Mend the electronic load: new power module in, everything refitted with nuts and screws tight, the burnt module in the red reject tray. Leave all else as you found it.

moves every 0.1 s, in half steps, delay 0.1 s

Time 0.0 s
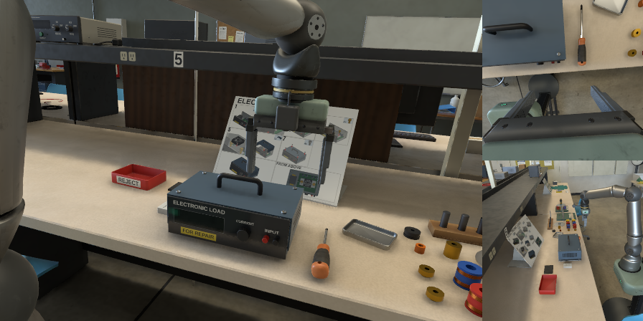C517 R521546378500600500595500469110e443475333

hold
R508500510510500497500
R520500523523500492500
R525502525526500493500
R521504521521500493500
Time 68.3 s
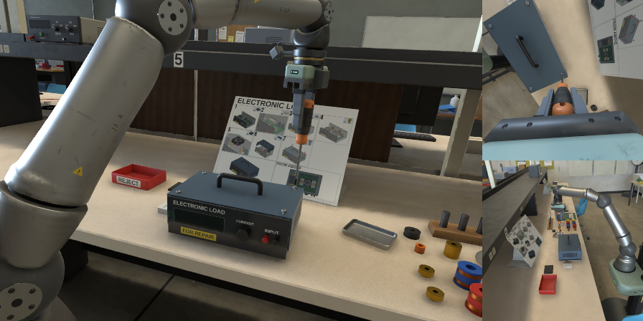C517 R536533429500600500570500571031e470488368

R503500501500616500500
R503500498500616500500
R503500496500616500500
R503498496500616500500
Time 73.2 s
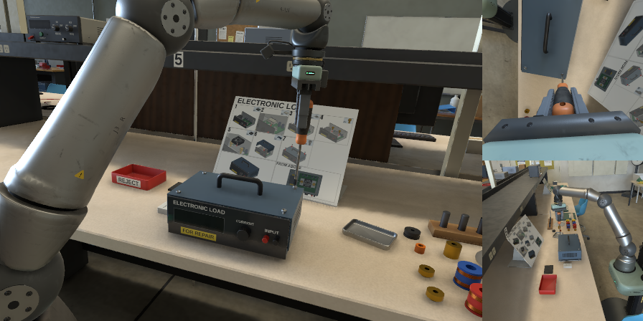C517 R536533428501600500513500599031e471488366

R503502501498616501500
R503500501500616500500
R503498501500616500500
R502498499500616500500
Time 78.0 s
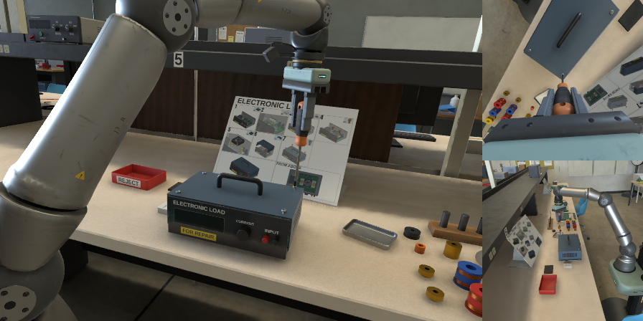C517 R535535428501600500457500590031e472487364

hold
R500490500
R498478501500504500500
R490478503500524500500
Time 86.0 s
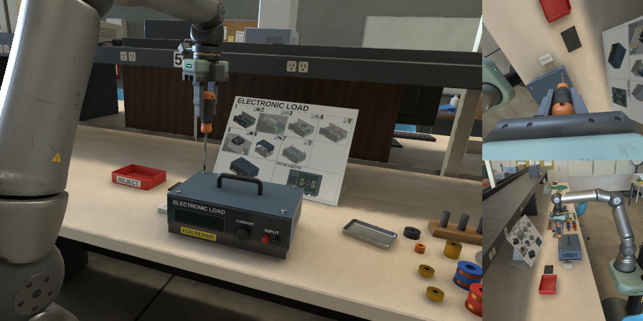C517 R480534447500600500571500571031e446479364

R504500500500616500500
R502500499498618501500
R501500497498618501500
R503500496500616500500
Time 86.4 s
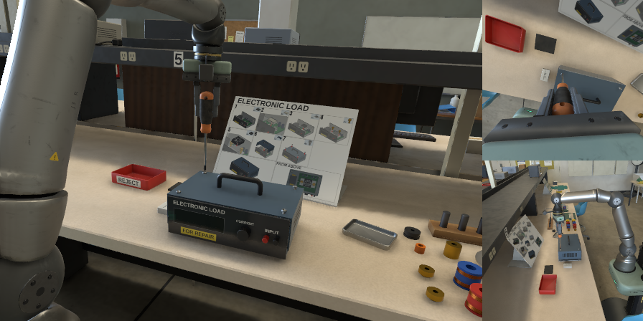C517 R480534447500600500599500490031e444479365

R503500496500616500500
R501498497500616500500
R501500497500616500500
R500500496500616500500
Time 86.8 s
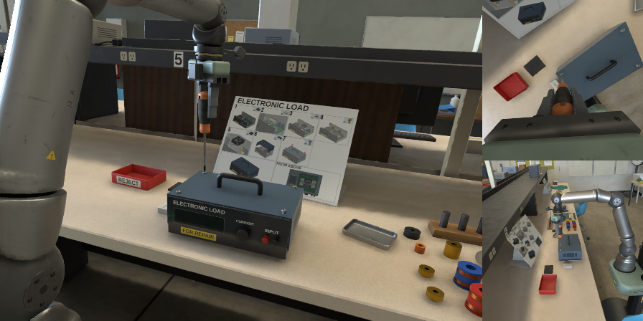C517 R481534447500600500555500416031e443479365

R498500497500616500500
R497498499500618500500
R497500499500618500500
R497500499498616501500
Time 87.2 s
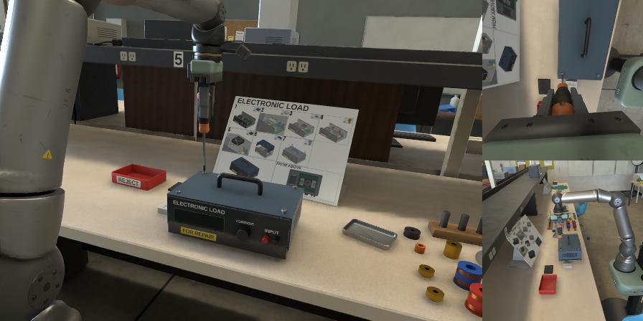C517 R480534446500600500470500405031e441478365

R497500499500616500500
R497502499500610500500
R497506499500568500500
R500514500500514500500
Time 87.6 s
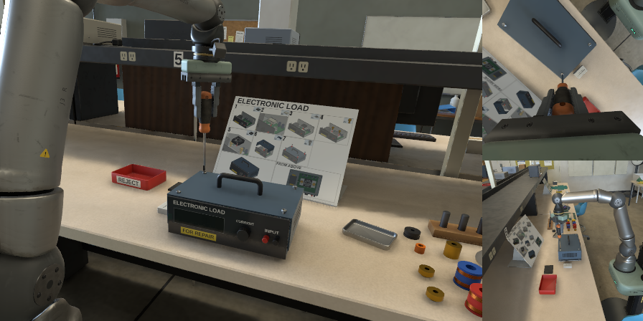C517 R480534446500600500408500462031e439478365

R502512499500454500500
R502506499498408501500
R503504501498386501500
R503504501498382501500
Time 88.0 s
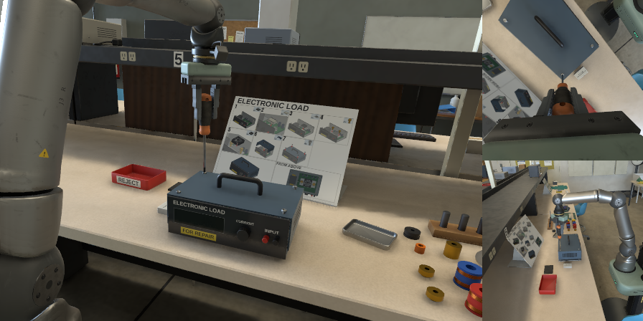C517 R480535446500600501420500440031e440478365

R503504501498380501500
R501504502497380499500
R501504502500380500500
R501504502500382500500
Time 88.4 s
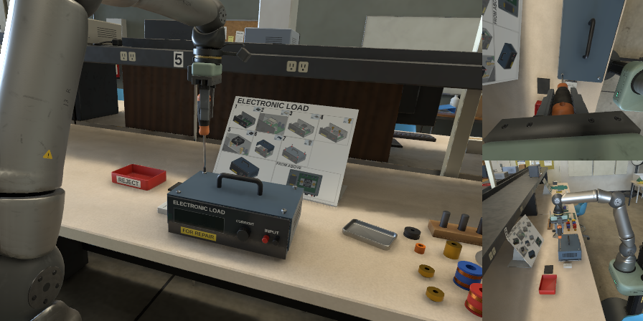C517 R480535446500600500497500400031e441478365

R502504503498382501500
R500504504497382499500
R499504503500380500500
R498504501500380500500
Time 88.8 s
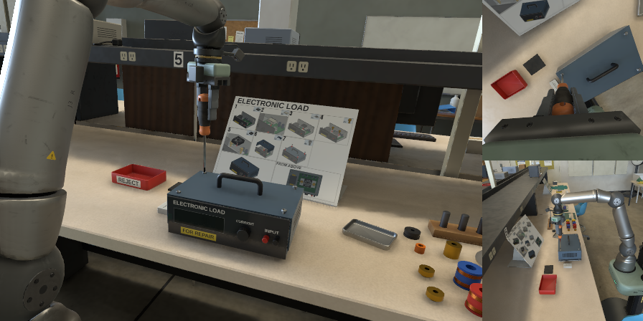C517 R481535447500600500575500434031e443479365

R497504504500382500500
R497504502500382500500
R498504501500380500500
R496504500500380500500
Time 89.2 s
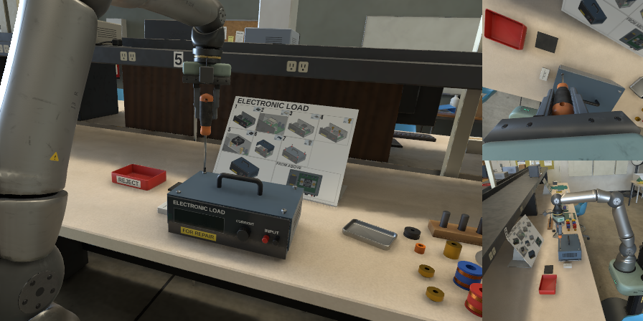C517 R480535447500600500599500517031e445479364

R496504500500382500500
R497504499501382502500
R497504499501382502500
R497504499500380500500
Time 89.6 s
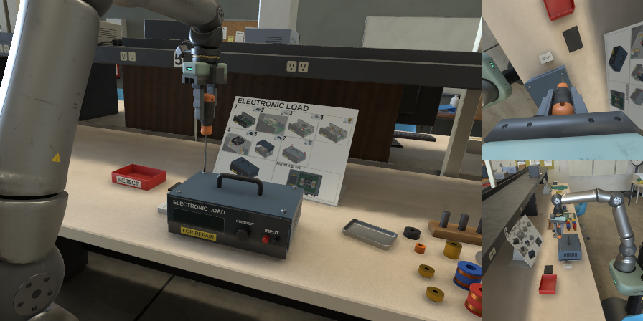C517 R479535447500600500549500587031e446479363

R497504499500380500500
R499504498499390503500
R499504498499430503500
hold
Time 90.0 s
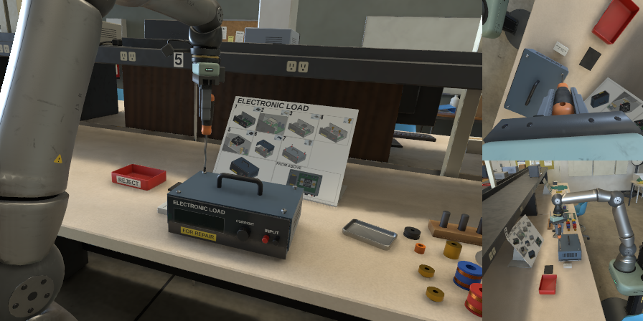C517 R479535447500600500465500594031e447479362

hold
hold
R500496500
R500490500501506502500
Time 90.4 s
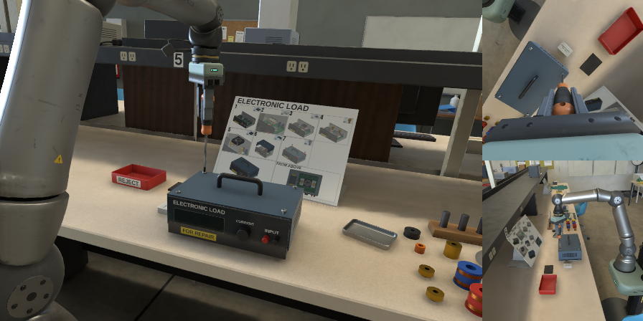C517 R479535447500600500455500590031e447478362

R498490501500548500500
R499494503500592500500
R502498503500612500500
R504500503500616500500
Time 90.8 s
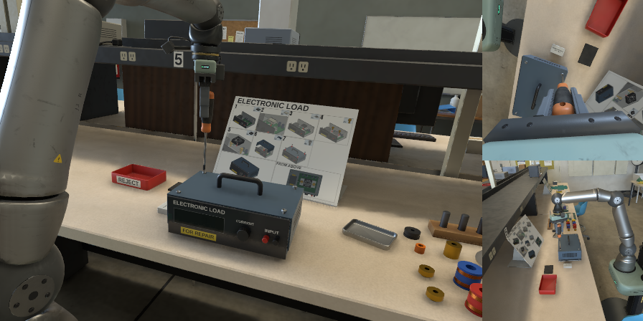C517 R479534447500600500501500600031e447479363

R501500502500616500500
R501500502498616501500
R503498501498618501500
R504500500500618500500
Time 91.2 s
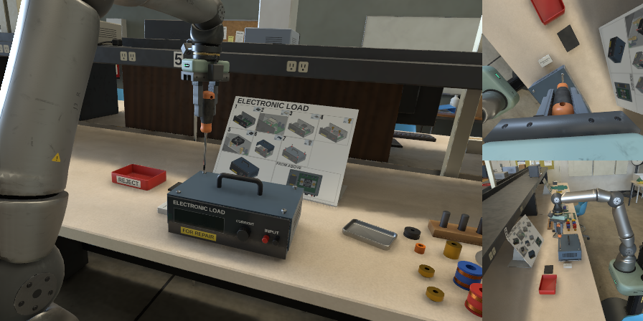C517 R480534447500600500578501563031e446479364

R503500498499616498500
R503500498500616500500
R502500499500616500500
R501498497500618500500
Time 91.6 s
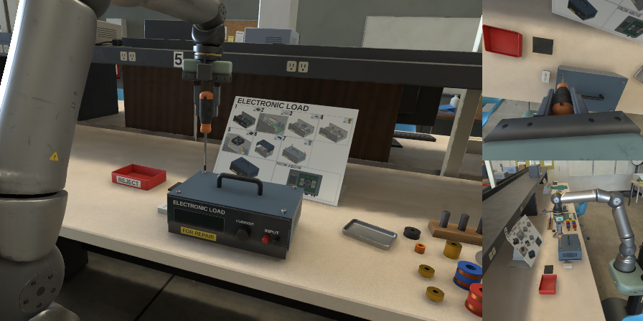C517 R480534447500600500598500479031e444479365

R501498497500616500500
R503500496500616500500
R501500497500618500500
R501500497500618500500
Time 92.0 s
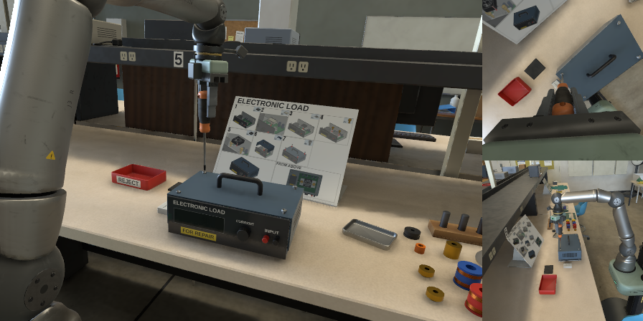C517 R481534447500600500545500411031e443479365

R498500497500616500500
R498500497500616500500
R496500497500616500500
R497500499500616500500
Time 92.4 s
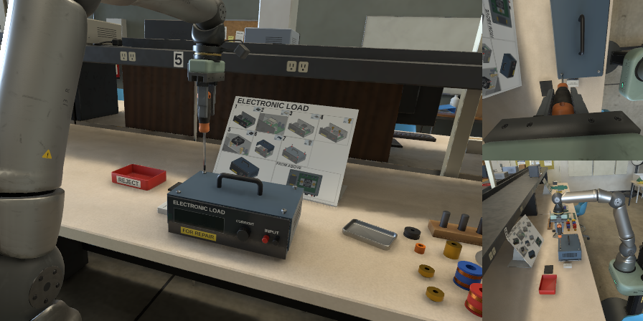C517 R480534446500600500459500409031e441478365

R497498499500616500500
R497500499500610500500
R497508499500568500500
R500514500500516500500
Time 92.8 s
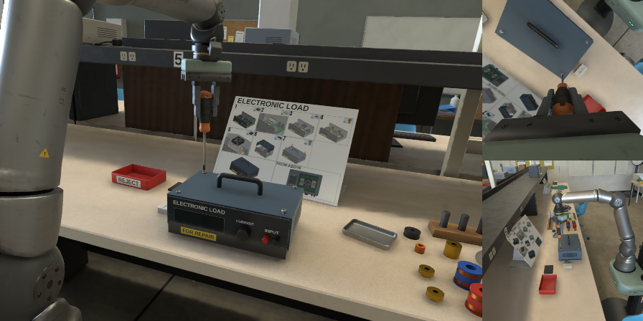C517 R480534446500600500406500467031e439478365

R503510501500454500500
R502506499498406501500
R503504501498386501500
R503504501498382501500
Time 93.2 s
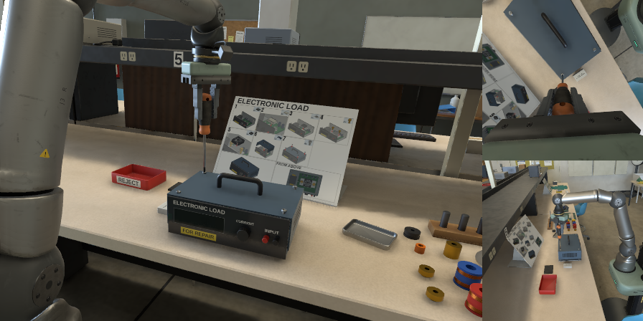C517 R480535446500600501428500431031e440478365

R501504502497382499500
R501504502498382501500
R503504501498382501500
R501504502498382501500
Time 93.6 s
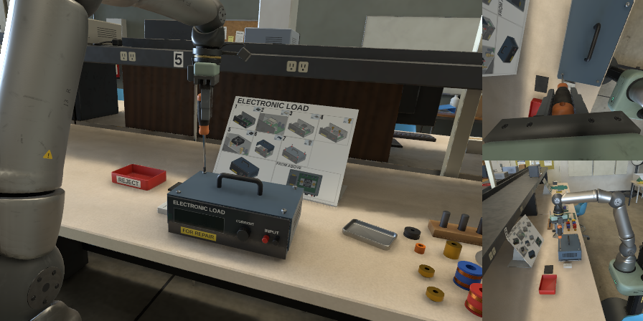C517 R481535446500600500508500400031e441478365

R499504503500382500500
R499504503500382500500
R499504503500382500500
R499504503499382498500
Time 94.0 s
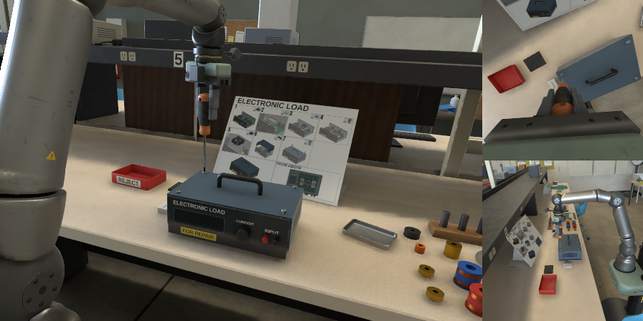C517 R481535447500600500582500443031e443479364

R497504504500382500500
R497504504500380500500
R497504502500380500500
R497504502500382500500
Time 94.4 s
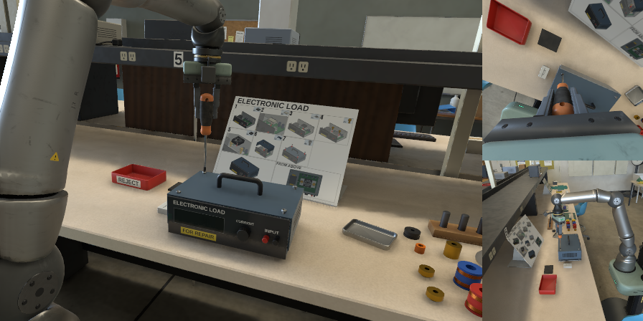C517 R480535447500600500596500529031e445479364

R497504499500382500500
R497504499500382500500
R497504499501382502500
R497504499498382501500
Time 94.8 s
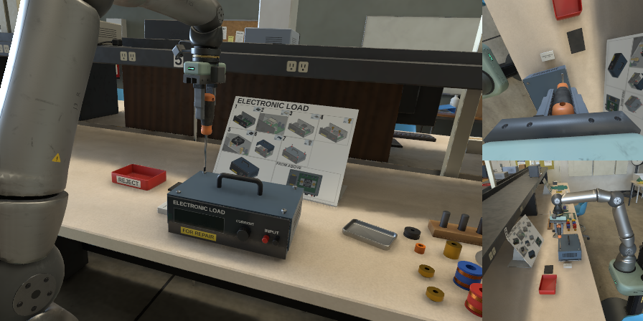C517 R479535447500600500538500592031e446479363

R498504497500382500500
R498504497501390502500
R499504498499432503500
R498504501498474501500
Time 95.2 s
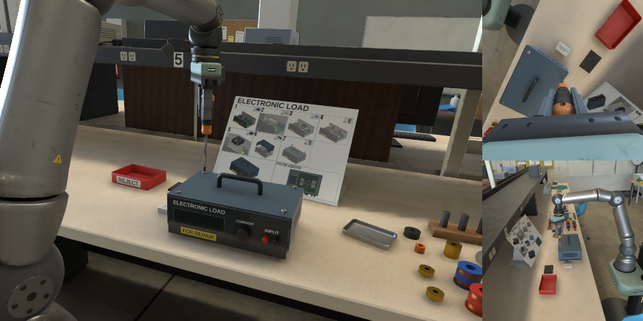C517 R479535447500600500459500591031e447478362

hold
hold
R500496500
R500490500499508503500
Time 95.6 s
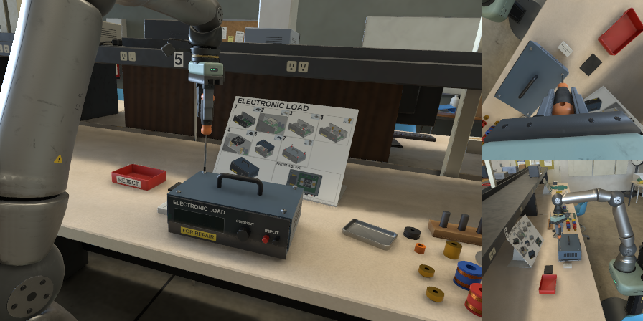C517 R479535447501600500455500589031e447478362

R498490501501550502500
R499496503500594500500
R502498503499612498500
R504498503499616498500
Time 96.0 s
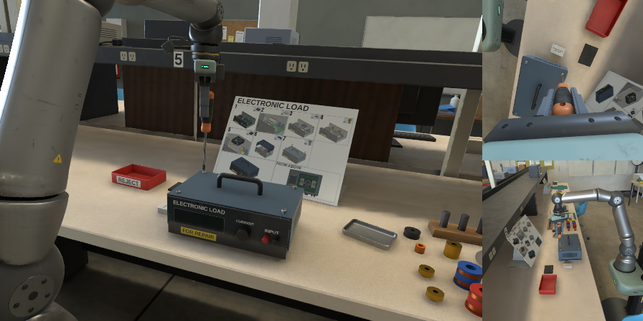C517 R479534447500600500501500600031e447479362

R503498501500616500500
R503500501500616500500
R504500503500616500500
R503500501500616500500
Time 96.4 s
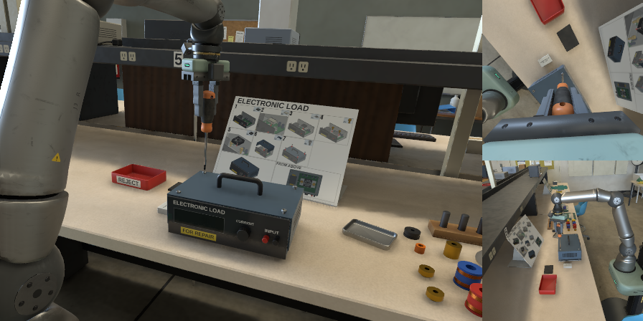C517 R480534447500600500578500563031e446479364

R502500499500618500500
R503500498500618500500
R503500498500616500500
R501500497500616500500
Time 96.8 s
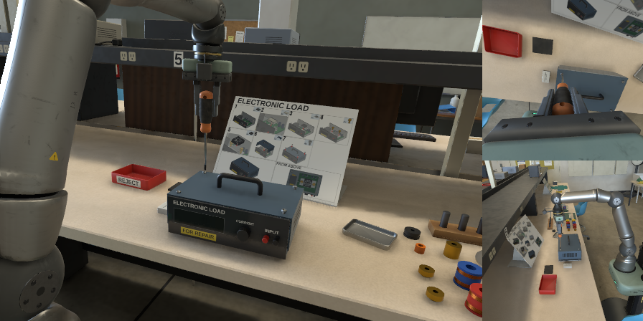C517 R480534447500600500598500479031e444479365

R501498497500616500500
R501498497500616500500
R501500497500618500500
R500500496500616500500
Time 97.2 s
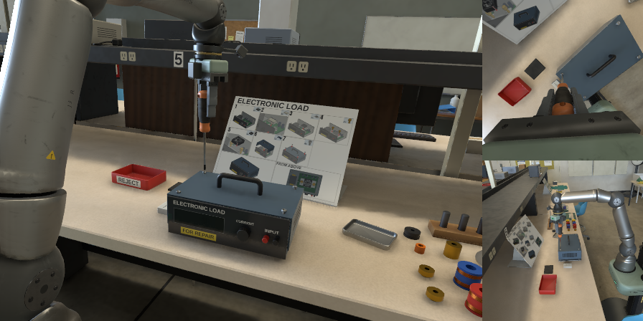C517 R481534447500600500545500411031e443479365

R498500497500616500500
R498500497500618500500
R499500498500618500500
R497498499500616500500
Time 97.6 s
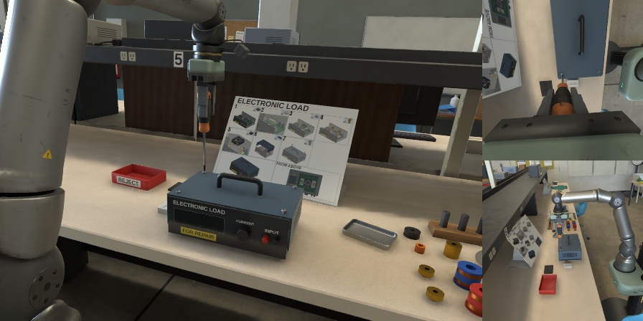C517 R480534446500600500459500409031e441478365

R496500500500616500500
R497502499500608500500
R499508498500568500500
R500514500500516500500
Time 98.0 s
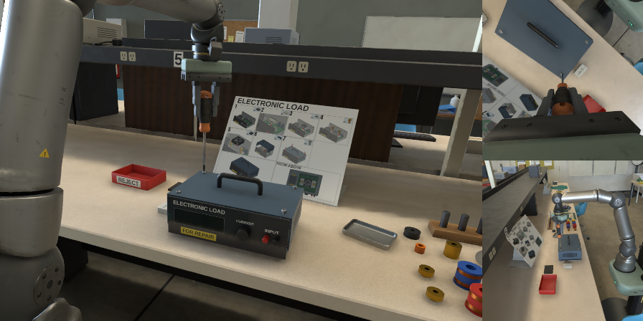C517 R480534446499600500406499467031e439478365

R500510500500454500500
R503510501500406500500
R504510503500386500500
R504510503500382500500
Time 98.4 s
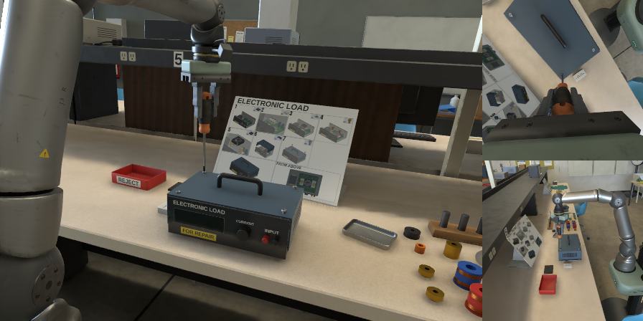C517 R480534446500600500427500431031e440478365

R502510503500380500500
R502510503500380500500
R501510506498380501500
R501510506498380501500
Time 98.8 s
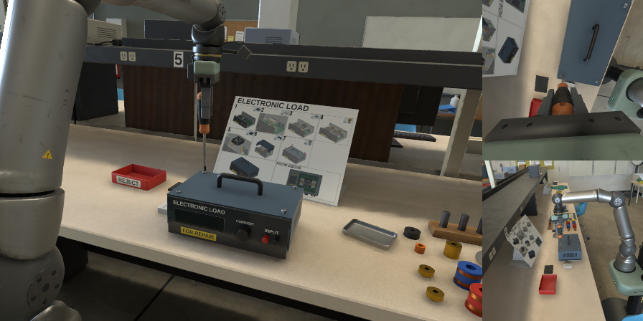C517 R481534446500600500508500400031e441478364

R500510504498382501500
R499510503501382502500
R497510504499380503500
R497510504498380501500
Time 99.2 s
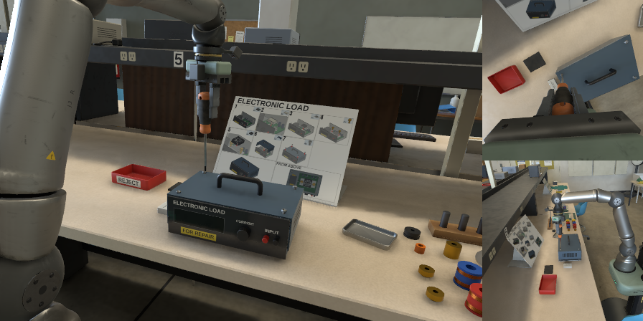C517 R481534447500600501582500443031e443479364

R495510503498380501500
R496510500498382501500
R496510500498380501500
R496510500498380501500
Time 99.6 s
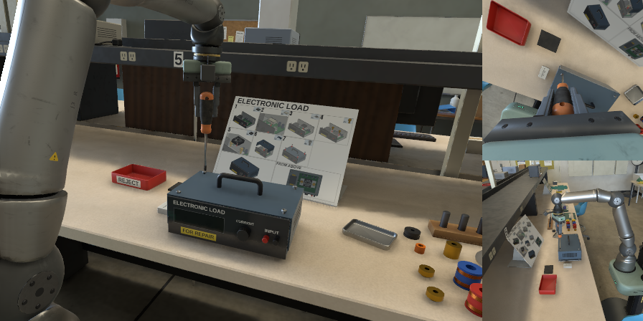C517 R480534447501600501596499528031e444479364

R497510499498380501500
R497510499498380501500
R499510498498382501500
R498510497498382501500
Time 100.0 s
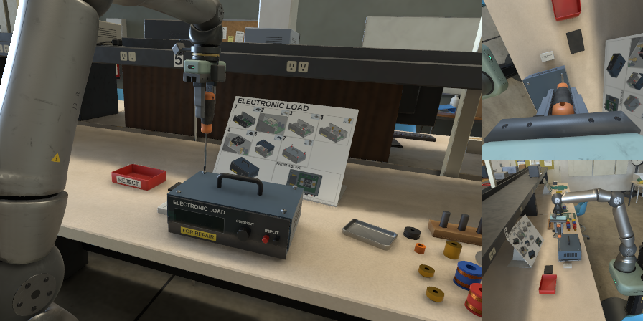C517 R479534447500600501539499592031e446478363

R498510497498380501500
R498510497497388499500
R499510498497430499500
R502510499498474501500
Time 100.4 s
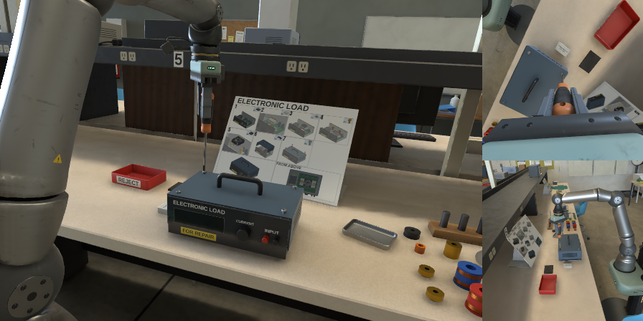C517 R479534447500600500459500591031e447478362

hold
hold
R500500500
R500490500498506501500
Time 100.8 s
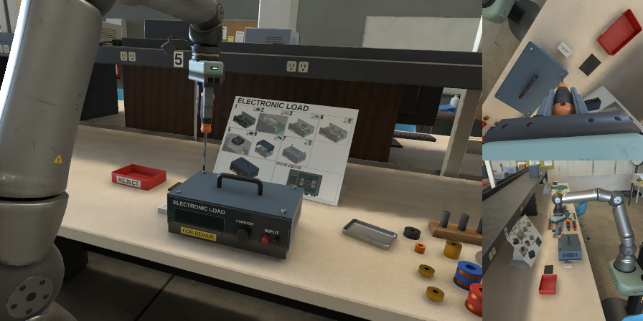C517 R479534447500600500455500589031e447478362

R501490502500548500500
R501494502500594500500
R501498502500612500500
R502500503499616498500
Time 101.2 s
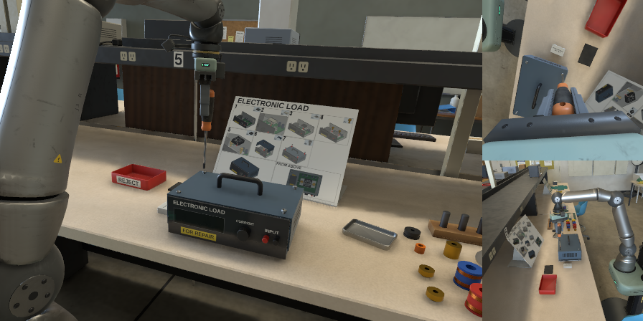C517 R479533447500600500501500600031e447479363

R502500503497616499500
R504500503500616500500
R503500501500616500500
R502498499500616500500
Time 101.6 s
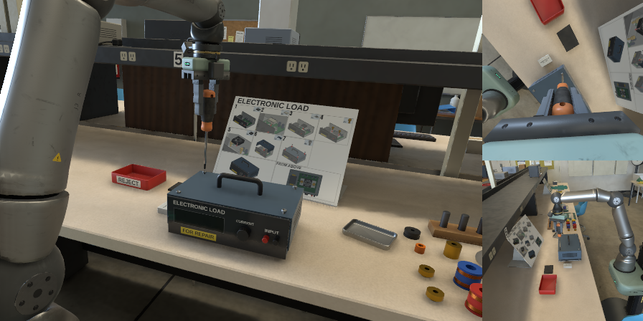C517 R480533447500600500578500563031e446479364

R504500500500616500500
R503500498500618500500
R503500498500618500500
R502500499500616500500
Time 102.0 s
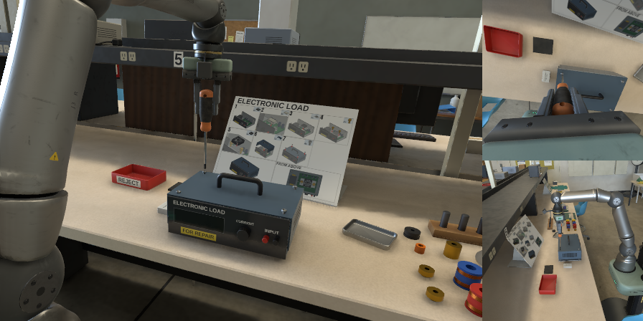C517 R480533447500600500598500479031e444479365

R501498497500616500500
R500498496500616500500
R500500496500616500500
R501500497500618500500
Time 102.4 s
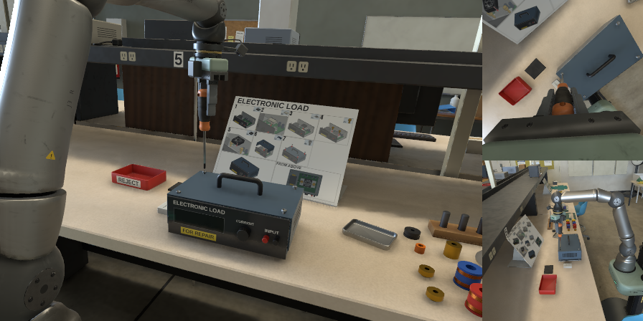C517 R481533447500600500545500411031e443479365

R499500498500618500500
R498500497500616500500
R498500497500616500500
R497500499500616500500
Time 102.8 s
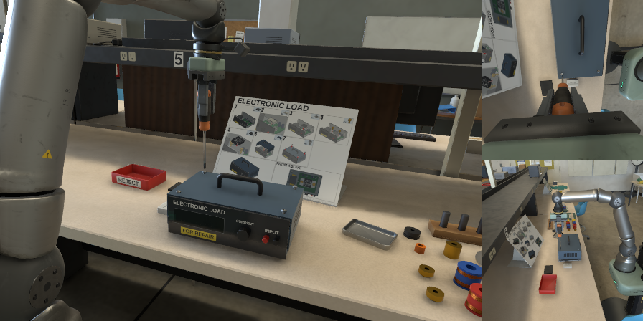C517 R480533446500600500459500409031e441478365

R497500499500616500500
R497502499500610500500
R497510499500568500500
R498518501500514500500
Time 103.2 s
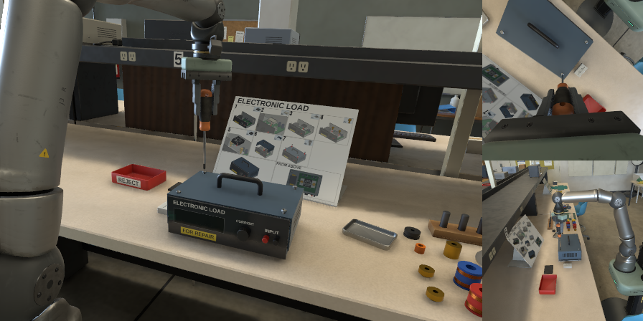C517 R480533446500600500405500467031e439478365

R502514499500454500500
R502506499498408501500
R503506501498386501500
R503504501498382501500
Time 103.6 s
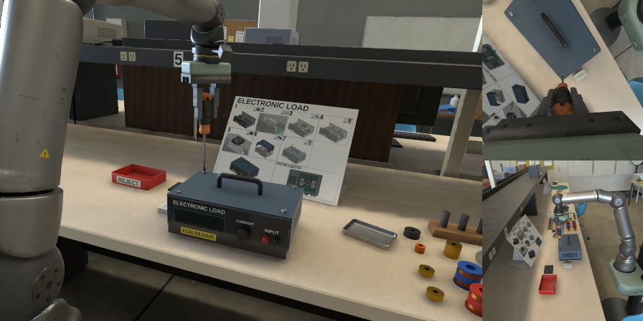C517 R480535446500600500428500431031e440478365

R503504501498382501500
R501504502497382499500
R501504502499382498500
R501504502498380501500
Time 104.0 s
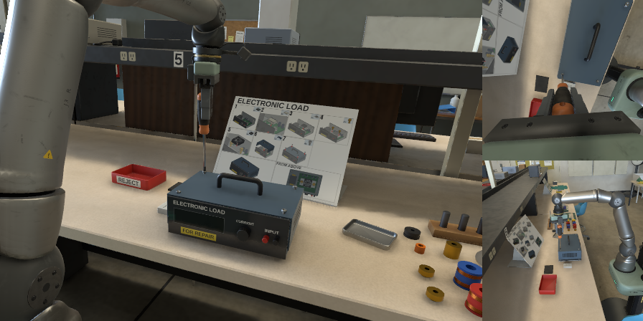C517 R480535446500600500508500400031e441478365

R502504503498380501500
R500504504500382500500
R499504503500382500500
R499504503500382500500
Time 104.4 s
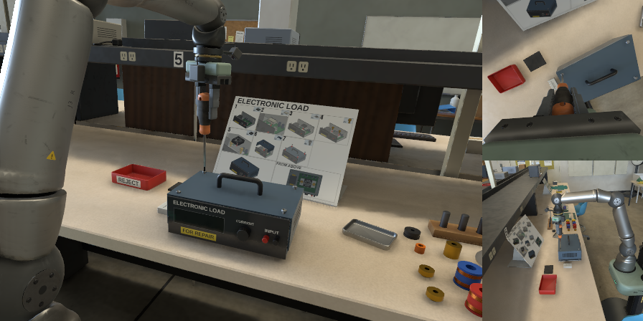C517 R481535447500600500582500443031e443479365

R497504504500382500500
R497504502500382500500
R497504502500382500500
R497504499500382500500
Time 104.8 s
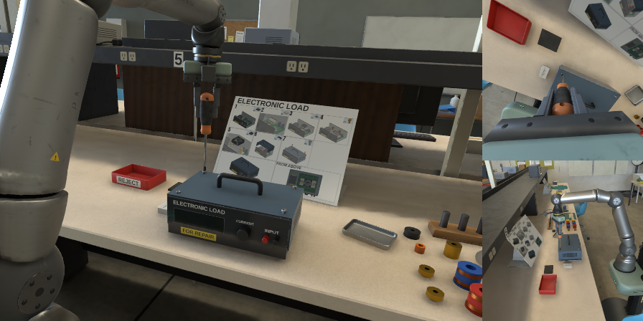C517 R480535447500600500596500528031e445479365

R497504499500380500500
R497504499501380502500
R497504499500382500500
R496504497500382500500
